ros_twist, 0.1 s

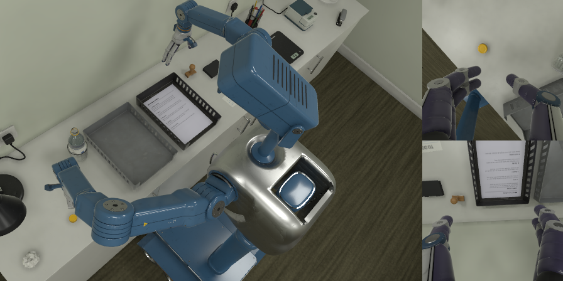R 659 -224 314, 0 0 -100, 0 100 0, 126, tips 0 -75 146, 12 74 147, -12 74 147. L 466 462 162, -1 -1 -100, 82 -58 0, 40, tips 0 31 145, 12 -26 146, -12 -26 146. Camera -5 667 1501, 19 -49 -85, -71 -67 23

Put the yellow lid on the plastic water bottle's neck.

right_twist: {linear: {x: 0.000, y: 0.000, z: 0.000}, angular: {x: 0.00, y: 0.00, z: 0.00}}
right_gripper: {position: 0.126}
right_thumb: {thumb_x: 0.000, thumb_y: 0.000, thumb_z: 0.000}
right_index: {index_x: 0.000, index_y: 0.000, index_z: 0.000}
right_middle: {middle_x: 0.000, middle_y: 0.000, middle_z: 0.000}
left_twist: {linear: {x: -0.020, y: 0.049, z: -0.118}, angular: {x: 0.02, y: 0.04, z: 0.28}}
left_gripper: {position: 0.047}
left_thumb: {thumb_x: 0.000, thumb_y: 0.000, thumb_z: 0.000}
left_index: {index_x: 0.000, index_y: 0.000, index_z: 0.000}
left_middle: {middle_x: 0.000, middle_y: 0.000, middle_z: 0.000}
